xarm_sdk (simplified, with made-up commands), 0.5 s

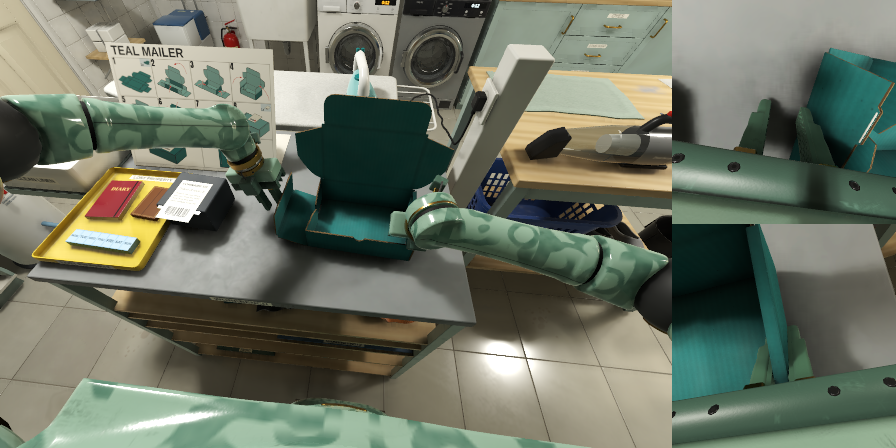R 505 -120 20, 52 -3 -85, -6 -100 -1, 9. L 538 205 34, -1 -25 -97, -7 -97 25, 29. Base. Head 6 53. Camera 131 10 526, 59 7 -80, 11 -99 0
right.set_servo_cartesian([505.2, -119.5, 19.6, -179.6, -31.6, -3.6])
right.set_gripper_position(72)
left.set_servo_cartesian([538.1, 205.5, 33.9, 165.6, -0.4, -3.9])
left.set_gripper_position(222)
base.move(0.0, 0.0, 0.0)
head.move(6.4, 53.3)

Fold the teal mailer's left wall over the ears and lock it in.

right.set_servo_cartesian([505.1, -120.6, 7.2, -179.5, -32.8, -3.4])
right.set_gripper_position(64)
left.set_servo_cartesian([534.2, 172.8, 58.8, 148.8, -6.4, -0.3])
left.set_gripper_position(232)
base.move(0.0, -0.1, 0.0)
